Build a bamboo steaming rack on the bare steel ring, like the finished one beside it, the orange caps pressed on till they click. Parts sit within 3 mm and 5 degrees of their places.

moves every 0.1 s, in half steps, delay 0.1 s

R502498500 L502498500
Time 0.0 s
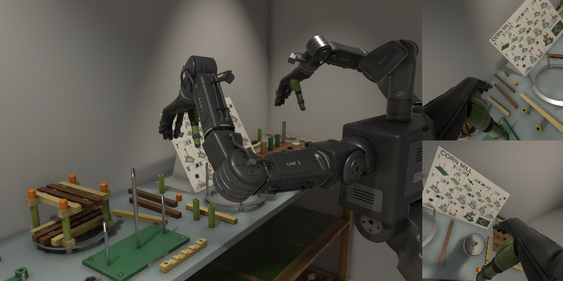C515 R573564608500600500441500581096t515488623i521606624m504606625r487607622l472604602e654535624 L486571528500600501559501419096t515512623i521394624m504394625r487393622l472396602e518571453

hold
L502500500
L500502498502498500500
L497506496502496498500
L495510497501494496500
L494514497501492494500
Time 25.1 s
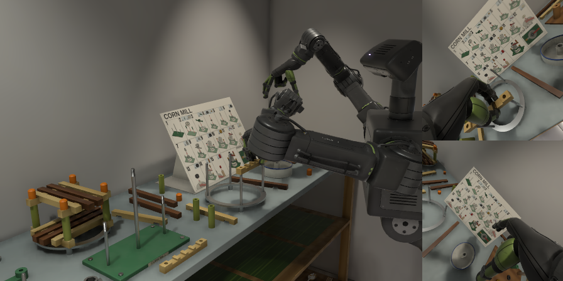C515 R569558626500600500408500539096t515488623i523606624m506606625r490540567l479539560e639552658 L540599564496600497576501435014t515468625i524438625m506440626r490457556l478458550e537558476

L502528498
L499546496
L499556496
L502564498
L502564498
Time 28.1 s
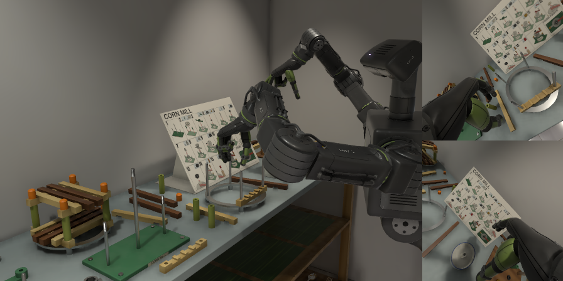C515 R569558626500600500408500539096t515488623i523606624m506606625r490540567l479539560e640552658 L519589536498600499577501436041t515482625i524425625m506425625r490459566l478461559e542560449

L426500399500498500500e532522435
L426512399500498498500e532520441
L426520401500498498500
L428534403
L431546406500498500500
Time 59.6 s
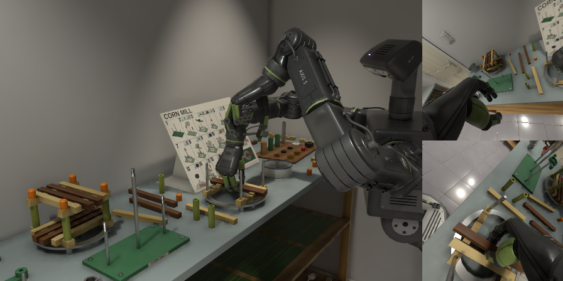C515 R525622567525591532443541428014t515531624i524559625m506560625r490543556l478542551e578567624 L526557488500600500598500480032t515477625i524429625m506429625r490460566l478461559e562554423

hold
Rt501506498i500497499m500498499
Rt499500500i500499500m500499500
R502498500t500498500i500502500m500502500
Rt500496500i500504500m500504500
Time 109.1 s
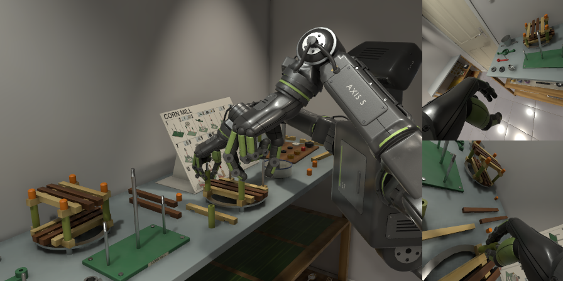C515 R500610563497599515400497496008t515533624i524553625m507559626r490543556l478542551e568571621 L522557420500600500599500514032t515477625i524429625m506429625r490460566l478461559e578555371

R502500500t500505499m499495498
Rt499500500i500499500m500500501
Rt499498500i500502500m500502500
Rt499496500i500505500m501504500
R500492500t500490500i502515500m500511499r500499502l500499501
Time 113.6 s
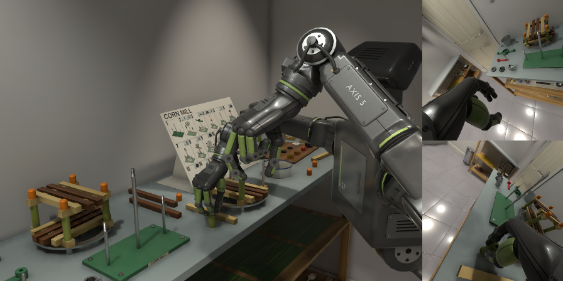C515 R503621519500600500426500433008t516532624i523551624m506560625r490540565l479539559e548573607 L522557420500600500599500514032t515477625i524429625m506429625r490460566l478461559e577555371

Rt500505499i499496500m500496498r500501499l500500499
R502500502t500509497i499496498m500495497r500500497l500500497
Ri499497499l501500497
Rt500510497i499497499m500493498r500500497l501500497
Rr500500497
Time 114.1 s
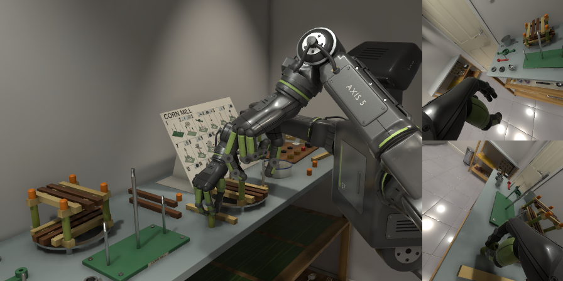C515 R503621519500600500426500433006t516533624i523549625m506560625r490540563l479539557e548573608 L522557420500600500599500514032t515477625i524429625m506429625r490460566l478461559e577555371

Rl500500498
R500496502m499493497r500500497l500500498
R500478502e502484500
R500454500r500501497l500501498
R502420500
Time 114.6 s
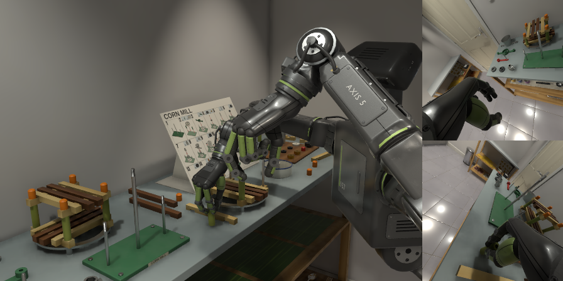C515 R503618519500600500426500433006t516533624i523549625m506560626r490540559l479539554e548572608 L522557420500600500599500514032t515477625i524429625m506429625r490460566l478461559e577555371

R502394500
R500386500t499509498m500493497r500501499l500501499
R500396500e503454490
R502422502
R502446502r500501499l500501499
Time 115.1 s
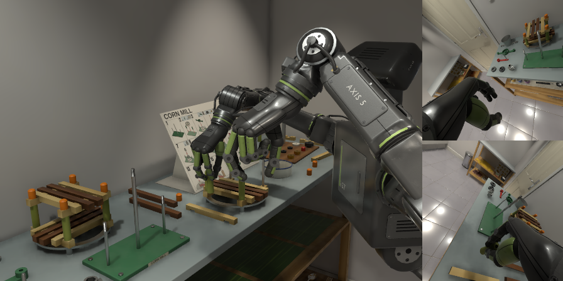C515 R503592519500600500426500433006t515533624i523548625m506560626r490541557l478541552e548561605 L522557420500600500599500514032t515477625i524429625m506429625r490460566l478461559e577555371

R500474502
hold
hold
R502498500
B500499500
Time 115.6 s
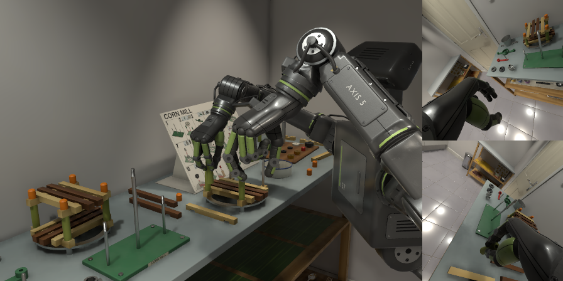C515 R503587519500600500426500433006t515533624i523548625m506560626r490542556l478542551e549558604 L522557420500600500599500514032t515477625i524429625m506429625r490460566l478461559e577555371

B497494496
B491483490
R503498508498500502500 B484471482
B478461476
Rt499509497i500499499r499501500 B473453471
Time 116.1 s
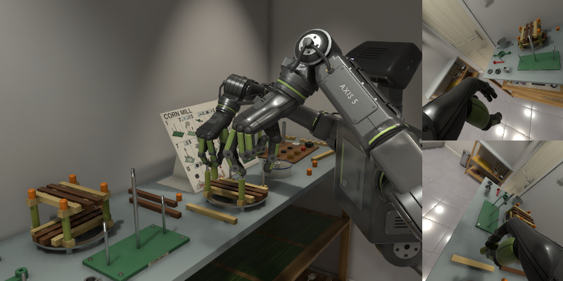C515 R507587531500600500424500435006t515533624i523548625m506560626r490542556l478542551e555558613 L523558431500600500599500510032t515477625i524429625m506429625r490460566l478461559e577554379

B470447469
B469445467
B470446467
B472449469
B475455473
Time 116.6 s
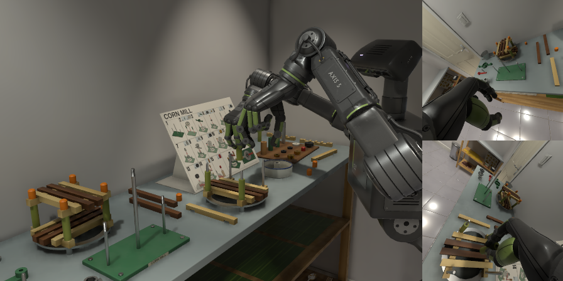C515 R528587573499600500417499445006t515534624i523549624m506560626r490543556l478542551e584558647 L532557472500600500600500498032t515477625i524429625m506429625r490460566l478461559e579555412

B480464478
B486475484
B492487491
Ri500499500m500492496
hold
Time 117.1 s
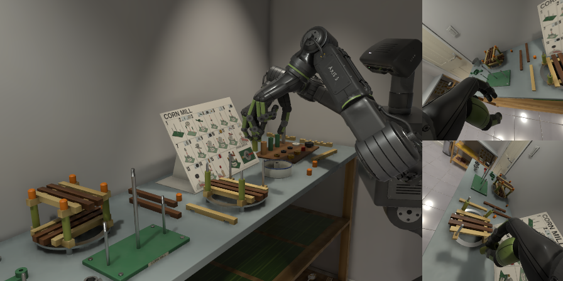C515 R542587593499600499413499450006t515534624i523549624m506560626r490543556l478542551e604558666 L539557492500600499600500492032t515477625i524429625m506429625r490460566l478461559e582555432

hold
hold
hold
hold
hold
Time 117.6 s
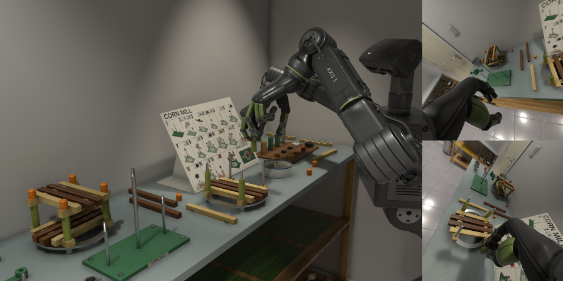C515 R541587592499600500413499450006t515533624i524548625m506560625r490543556l478542551e604558666 L538557492500600500600500492032t515477625i524429625m506429625r490460566l478461559e582555432

hold
R506494481500496500500
R511488460500492500500
R517478435500484500500
R522472420500476500500
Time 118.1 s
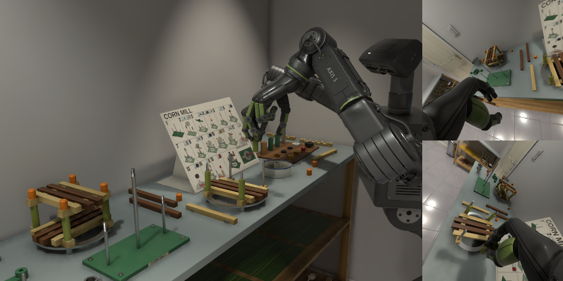C515 R542586587500600500415500447006t515533624i524548625m506560625r490543556l478542551e602557664 L538557492500600500600500492032t515477625i524429625m506429625r490460566l478461559e582555432

R520476421500476500500
R517486433500482500500
R514502456500488500500e481488476
R509514479
R505512493498498500500
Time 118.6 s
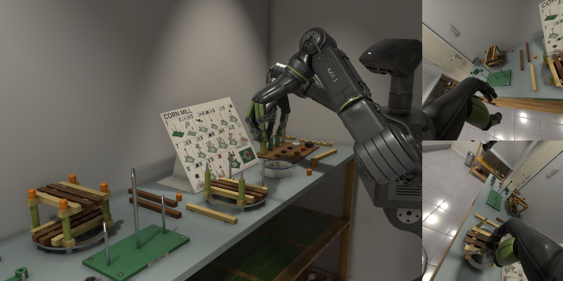C515 R546583569500600501426500433006t515533624i524548625m506560625r490543556l478542551e593553655 L538557491500600500600500492032t515477625i524429625m506429625r490460566l478461559e582555432

hold
R502500502
hold
hold
hold
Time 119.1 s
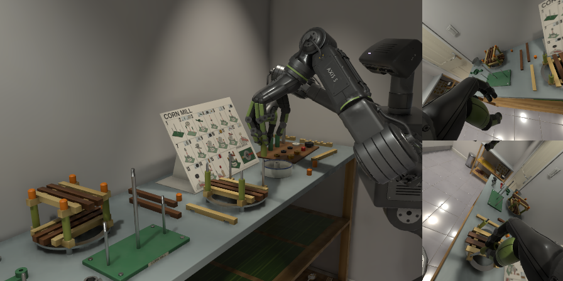C515 R546585569500600500426500433006t515533624i524548625m506560625r490543556l478542551e593553655 L538557491500600500600500492032t515477625i524429625m506429625r490460566l478461559e582555432

Ri500500501m500491496
hold
R503496504
hold
hold
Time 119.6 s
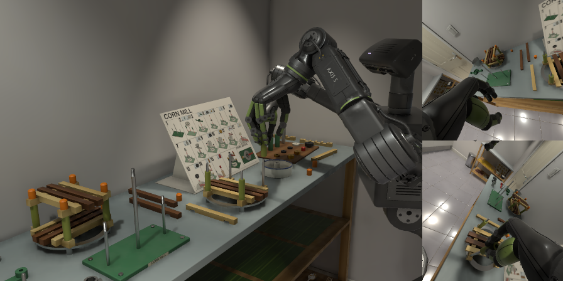C515 R546584569500600500426500433006t515533624i524549625m506560625r490543556l478542551e593553655 L538557491500600500600500492032t515477625i524429625m506429625r490460566l478461559e582555432

hold
hold
hold
hold
hold
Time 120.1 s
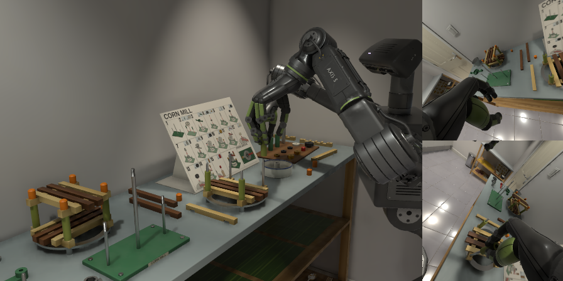C515 R546584569500600500426500433006t515533624i524549625m506560625r490543556l478542551e593553655 L538557491500600500600500492032t515477625i524429625m506429625r490460566l478461559e582555432

hold
R506504501503500504500
R508510501503498508500
R506510501
R504508501500500502500
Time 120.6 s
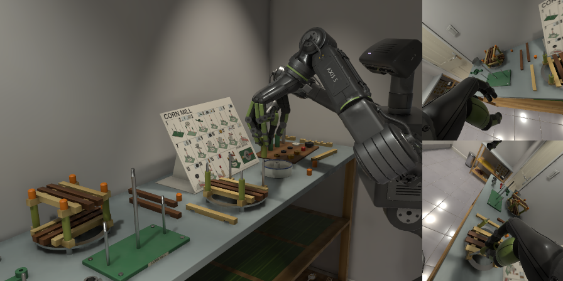C515 R547586569497600501426498432006t515533624i524549625m506560625r490543556l478542551e593553656 L538557491500600500600500492032t515477625i524429625m506429625r490460566l478461559e582555432

R500508502
R498510502
R498512502
R502510502
R504506501
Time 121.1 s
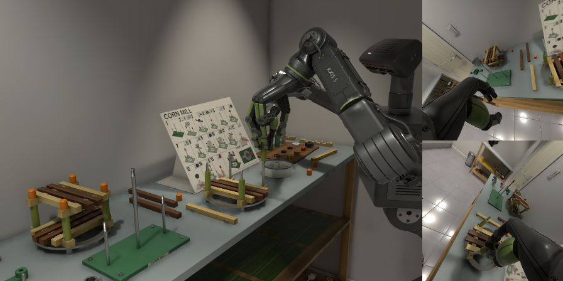C515 R547589569496600501426498433006t515533624i524549625m506560625r490543556l478542551e593555656 L538557491500600500600500492032t515477625i524429625m506429625r490460566l478461559e582555432

hold
Ri499499499m499492496
hold
hold
hold
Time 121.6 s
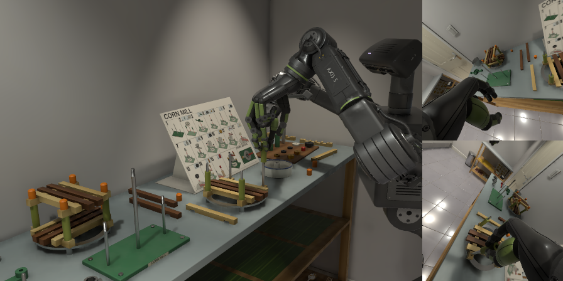C515 R547590569496600501426498433006t515533624i523549625m506559625r490543556l478542551e593555656 L538557491500600500600500492032t515477625i524429625m506429625r490460566l478461559e582555432

R502514500
R502532500
R502552502
R503562504
R502564502e497526506
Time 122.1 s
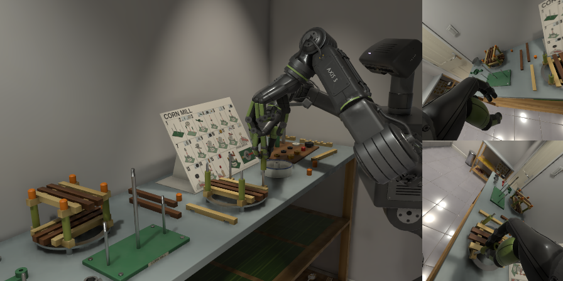C515 R547598569496600501426498433006t515533624i523549625m505560625r490543556l478542551e593558657 L538557491500600500600500492032t515477625i524429625m506429625r490460566l478461559e582555432

R504558501e499520506
R504542501
R504528501
R504514501
hold
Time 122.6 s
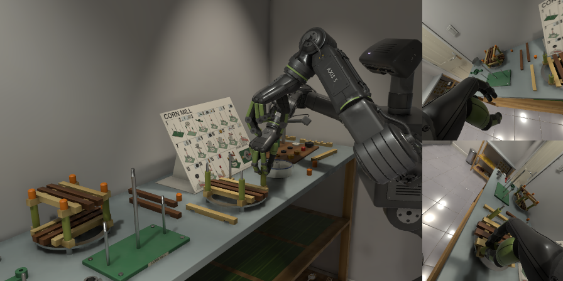C515 R547610569496600501426498433006t515534624i523549625m505560625r490543556l478542551e592564658 L538557491500600500600500492032t515477625i524429625m506429625r490460566l478461559e582555432

hold
hold
R502498502t500504499m500496499
Rt501500500i500501500m500499500
Rt500498500i500502500m500502500
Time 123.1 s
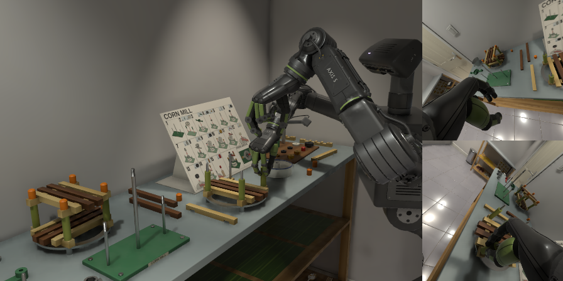C515 R547611569496600501426498433006t515534624i523549625m505561626r490543556l478542551e592565658 L538557491500600500600500492032t515477625i524429625m506429625r490460566l478461559e582555432

Rt500496500i500505500m500504499
R502494502t500489500i500516500m500510499r500499502l500499501
R502484502t500485500i501524500m500516499r500500504l501497503
R500462502t500489500i500518500m501510500r500499504l500499504
R502442500i500511500r501497504l501499503
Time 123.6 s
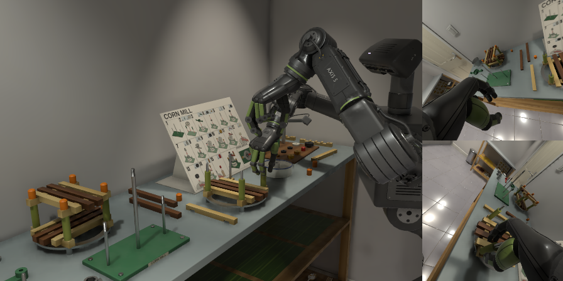C515 R547608569496600501426498433036t515521624i524569625m505574625r490542559l478540553e592564658 L538557491500600500600500492032t515477625i524429625m506429625r490460566l478461559e582555432

R502436500r501498504l500501504
R503440504500502500500r500498504l501499504
R503452520500506500500r500500502l501499504
R505462540498512500500r500500502
R507468570498522498500e550492538
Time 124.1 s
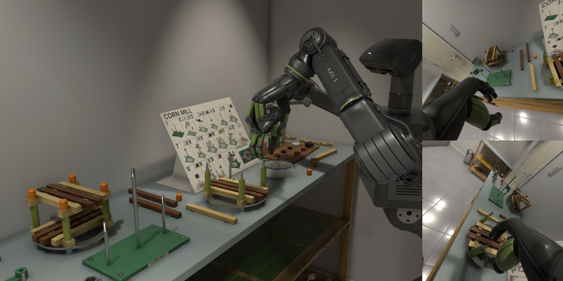C515 R547594572496600501424498435043t515518624i523575625m506576625r490540564l479539559e594558658 L538557491500600500600500492032t515477625i524429625m506429625r490460566l478461559e582555432

R511472597498530498500e569496549
R514476617498536498500r500501501
R515480627498542498500
R513486629495546497500
R513488629495548497500
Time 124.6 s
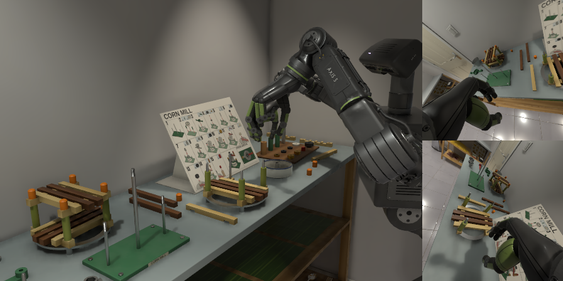C515 R550588600498600499408498462043t515518624i523575625m506576625r491540566l479539559e612559671 L538557492500600500600500492032t515477625i524429625m506429625r490460566l478461559e582555432

R513492629498550498500
R513494629498554498500e576520524
R513498629496556499500
R513498629496556499500
R513502627496556501500
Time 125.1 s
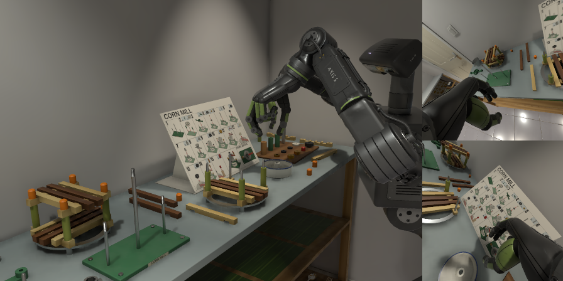C515 R553587634498600495401498510043t515518624i523575625m506576625r490540566l479539559e633566679 L538557492500600500600500492032t515477625i524429625m506429625r490460566l478461559e582555432

R511502628496558501500
R513506627498560500500
R513506627498560500500
R513508627496558503500
R513510627497558505500
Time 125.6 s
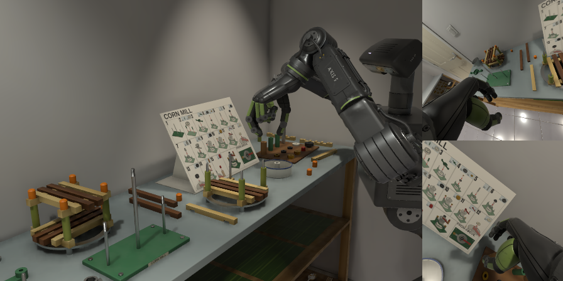C515 R557588669494599492420500560043t515518624i523575625m506576625r490540566l479539559e645573680 L538557492500600500600500492032t515477625i524429625m506429625r490460566l478461559e582555432

R513512627499558504500
R513514627501556504500
R511516626501554504500
R511520626499554504500
R511524624499552504500e484494498
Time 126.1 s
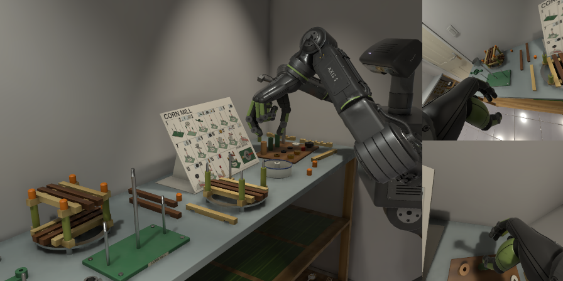C515 R560592703486599494460500592043t515518624i523575625m506576625r490541566l479539559e648575681 L538557492500600500600500492032t515477625i524429625m506429625r490460566l478461559e582555432

R510528622501548504500e480490499
R510530620503544504500
R509536614503540504500
R507542598503534504500
R505542578505526503500
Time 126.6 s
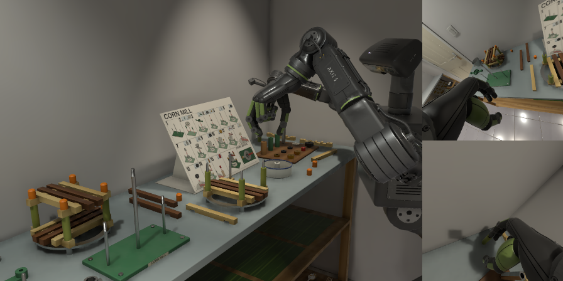C515 R563601735481598499501501600043t515518624i523575625m506576625r490541566l479539559e642574680 L538557492500600500600500492032t515477625i524429625m506429625r490460566l478461559e582555432

R503534552504518501500
R500524530502510502500
R498510512502504502500
R498500502502502500500
hold
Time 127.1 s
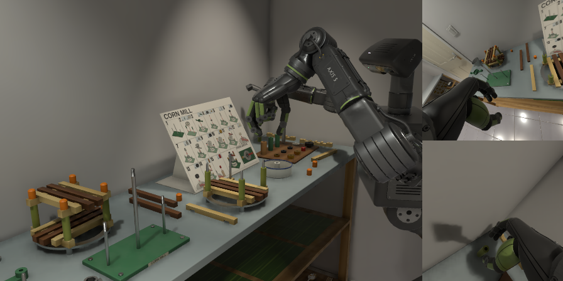C515 R564609746480598502513500599043t515518624i523575625m506576625r490541566l479539559e636574680 L538557492500600500600500492032t515477625i524429625m506429625r490460566l478461559e582555432

hold
R500498498
hold
hold
hold
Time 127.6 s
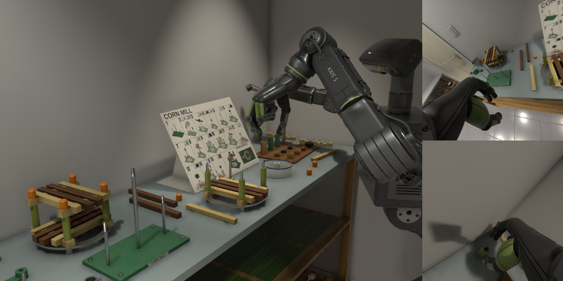C515 R564609746480598503513500599043t515518624i523575625m506576625r490541566l479539559e635574680 L538557492500600500600500492032t515477625i524429625m506429625r490460566l478461559e582555432

hold
hold
R499494494
hold
R499496496
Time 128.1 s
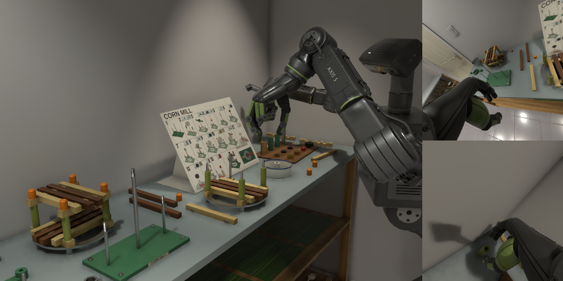C515 R564609746481598503513500599043t515518624i523575625m506576625r490541566l479539559e635574680 L538557492500600500600500492032t515477625i524429625m506429625r490460566l478461559e582555432

hold
hold
R498510500t500503500i500498500m500497500
R496526503t500504500i500496500m500496500
R496538503t500504500m500496500
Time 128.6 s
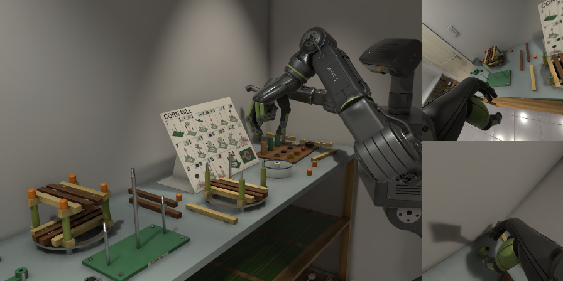C515 R563611746480598503513500599040t515519624i523574625m506574625r490541566l479539559e635574680 L538557492500600500600500492032t515477625i524429625m506429625r490460566l478461559e582555432

R498544500t500504500i500497500m500496500
R502536500t500503500i500497500m500496500
R502522498t500503500i500497500m500496500
R502510498t500503500i500497500m500496500
R502504498t500503500i500497500m500496500
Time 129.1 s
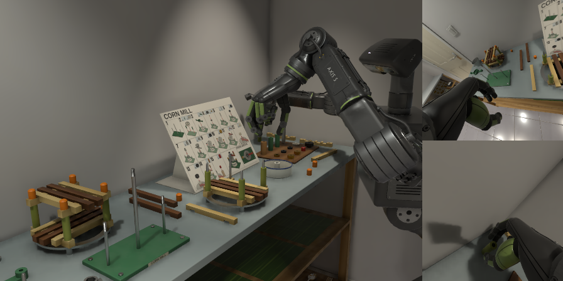C515 R563620747480598503513500599029t515524624i523569625m506568625r490541566l479539559e635577680 L538557492500600500600500492032t515477625i524429625m506429625r490460566l478461559e582555432

Rt500504500i500497500m500496500
Ri500497500m500496500
Rt500504500i500497500m500496500
Rt500504500i500497500m500495500
Ri500497500m500495500
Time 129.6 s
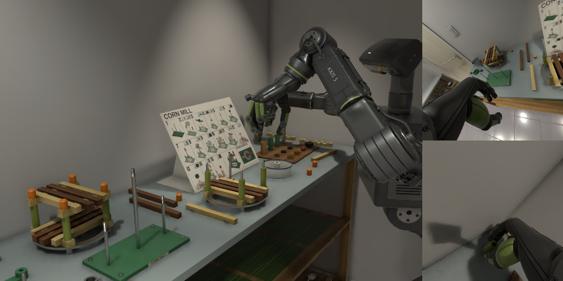C515 R563621747480598503513500599019t516529624i523564625m506561625r490541566l479539559e635577680 L538557492500600500600500492032t515477625i524429625m506429625r490460566l478461559e582555432

Rt499504500i500502500m500495500
Rt500502499i500501500m500499499
Rt500507498i500499500m500498498r500500498l500501498
Rt501510497i500496499m500497497r500500497l500500497
Rt500508498m499495498l501500497
